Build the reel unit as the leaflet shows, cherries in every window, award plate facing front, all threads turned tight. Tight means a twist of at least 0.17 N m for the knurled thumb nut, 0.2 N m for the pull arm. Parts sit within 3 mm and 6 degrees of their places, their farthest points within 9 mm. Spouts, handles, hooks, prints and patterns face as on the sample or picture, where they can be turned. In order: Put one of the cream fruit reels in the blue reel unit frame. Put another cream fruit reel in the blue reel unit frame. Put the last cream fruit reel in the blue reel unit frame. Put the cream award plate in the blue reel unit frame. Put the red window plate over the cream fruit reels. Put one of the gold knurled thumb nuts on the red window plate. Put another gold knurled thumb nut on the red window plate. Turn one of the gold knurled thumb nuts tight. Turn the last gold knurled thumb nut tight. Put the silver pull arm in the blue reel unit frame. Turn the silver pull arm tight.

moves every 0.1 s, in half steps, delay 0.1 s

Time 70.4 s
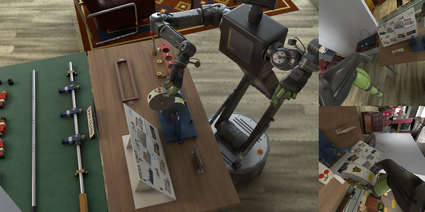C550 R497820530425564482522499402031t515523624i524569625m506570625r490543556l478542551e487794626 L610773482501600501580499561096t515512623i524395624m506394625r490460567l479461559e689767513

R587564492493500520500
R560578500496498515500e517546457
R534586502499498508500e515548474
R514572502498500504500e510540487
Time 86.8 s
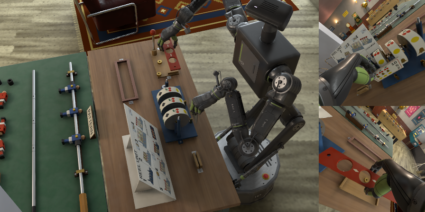C550 R497844638500600500402500478052t515514624i524580625m506581625r490542556l478542551e573784697 L529846530480598495595521523000t515460624i523446625m506446625r490458556l478458551e577843476

R501464434 L488518554e448454514
R501466439 L493522530e481492514
R502470446 L498516514
R501474454
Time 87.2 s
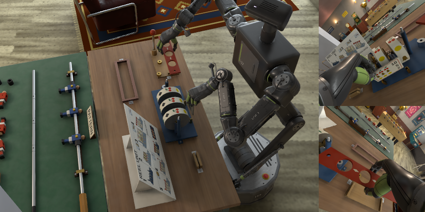C550 R496838625499600500402500478052t515514624i524580625m506581625r490542556l478542551e561791694 L526851541480598494595520523000t515460624i523446625m506446625r490458556l478458551e570837479

R500480467
R502486476
R503490488499500498500
hold
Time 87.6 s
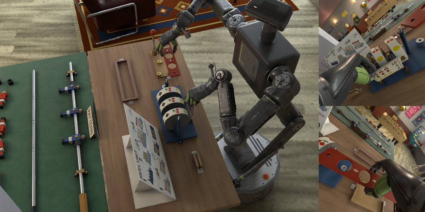C550 R496835618500600500402500478052t515514624i524580625m506581625r490542556l478542551e554794692 L526851541480598495595520523000t515460624i523446625m506446625r490458556l478458551e570838479

R503496500
hold
hold
hold
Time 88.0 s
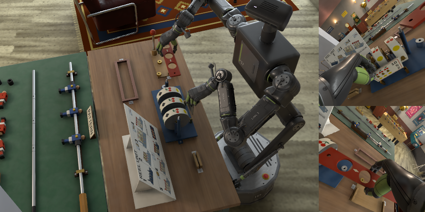C550 R496835618500600500402500478052t515514624i524580625m506581625r490542556l478542551e555794692 L526851541480598495595520523000t515460624i523446625m506446625r490458556l478458551e570838479

L498506497502502499500
Rm499489498r500501499 L493512498503506498500
L492516496505506496500
L492516496505506496500
